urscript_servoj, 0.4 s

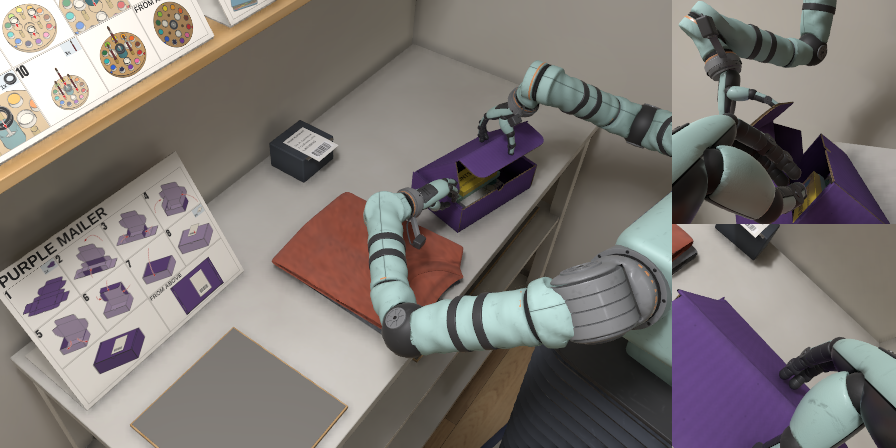R joints 57 35 -32 108 91 -135 106, 508 -129 177, -17 1 -99, 99 -4 -17, 67, tips 13 0 104, 18 79 105, 3 79 106. L joints 47 39 -43 82 144 -62 -66, 492 31 112, 4 -63 -77, 7 77 -63, 5, tips 14 -33 103, 18 -49 104, 3 -52 105. Torso joints 267. Base. Camera -156 894 1140, 53 -44 -72, -64 -76 0
servoj([0.9890, 0.6159, -0.5666, 1.8797, 1.5807, -2.3576, 1.8485]) # right
rq_move(43) # right
set_thumb([0.013, 0.000, 0.104]) # right
set_index([0.018, 0.079, 0.105]) # right
set_middle([0.003, 0.079, 0.106]) # right
servoj([0.8224, 0.6736, -0.7465, 1.4317, 2.5103, -1.0828, -1.1453]) # left
rq_move(238) # left
set_thumb([0.014, -0.033, 0.103]) # left
set_index([0.018, -0.049, 0.104]) # left
set_middle([0.003, -0.052, 0.105]) # left
set_torso([0.267])
set_base([0.000, 0.000, 0.0000])

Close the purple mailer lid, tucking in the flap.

servoj([0.9495, 0.6092, -0.5608, 1.9272, 1.4632, -2.3161, 1.8111]) # right
rq_move(65) # right
set_thumb([0.013, 0.007, 0.105]) # right
set_index([0.018, 0.074, 0.106]) # right
set_middle([0.003, 0.077, 0.106]) # right
servoj([0.8513, 0.5383, -0.7266, 1.2522, 2.5098, -1.1778, -1.1293]) # left
rq_move(241) # left
set_thumb([0.012, -0.030, 0.105]) # left
set_index([0.017, -0.047, 0.105]) # left
set_middle([0.003, -0.047, 0.105]) # left
set_base([0.000, 0.000, -0.0001])
